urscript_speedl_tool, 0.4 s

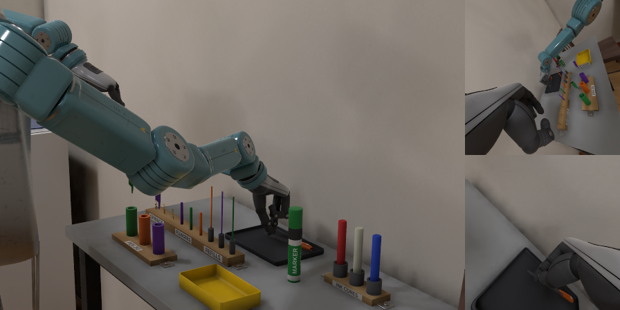R 87 579 1566, 3 100 2, 81 -4 58, 0, tips 15 43 124, 17 51 126, 6 44 69. L -282 375 1683, 10 99 -3, -96 10 24, 5, tips 18 -32 106, 18 -61 108, 6 -44 75. Base. Camera 1384, 0 26 97, 100 -1 0

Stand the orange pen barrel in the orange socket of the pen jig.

speedl(in_tool([-0.101, 0.013, -0.040, 0.00, 0.00, -0.10]), a=5) # right
rq_move(246) # right
set_thumb([0.000, -0.040, 0.006]) # right
set_index([-0.005, 0.044, 0.007]) # right
set_middle([0.000, -0.001, 0.012]) # right
speedl(in_tool([0.000, 0.000, 0.000, 0.00, 0.00, 0.00]), a=5) # left
rq_move(240) # left
set_thumb([0.000, 0.000, 0.000]) # left
set_index([0.000, 0.000, 0.000]) # left
set_middle([0.000, 0.000, 0.000]) # left
set_base([0.000, 0.000, 0.000])
